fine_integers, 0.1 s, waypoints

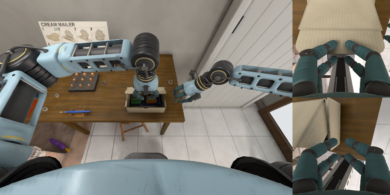R 413 -163 111, 10 42 -90, 3 -91 -42, 14, tips 18 -15 131, 19 15 131, -19 15 131, -19 -15 131. L 378 0 198, 14 0 -99, 0 -100 0, 14, tips 19 15 131, 19 -15 131, -19 -15 131, -19 15 131. Base. Head 0 58. Camera 122 -2 581, 53 0 -85, 0 -100 0
41302,-16285,11088,-27018,-135,-1404,1387,1830,-1471,13102,1857,1536,13065,-1857,1490,13071,-1857,-1452,13056,37797,31,19819,-31334,-48,-2185,1410,1867,1488,13127,1857,-1543,13113,-1857,-1526,13106,-1857,1469,13079,0,0,0,6,10118

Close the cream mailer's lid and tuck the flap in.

45642,-14835,9940,-23584,-37,-181,1457,1830,-1502,13083,1857,1533,13070,-1857,1536,13103,-1857,-1405,13059,37796,82,19795,-31337,-53,-2166,1462,1851,1435,13033,1857,-1481,13144,-1857,-1531,13153,-1857,1379,13000,1,-23,0,-150,9950
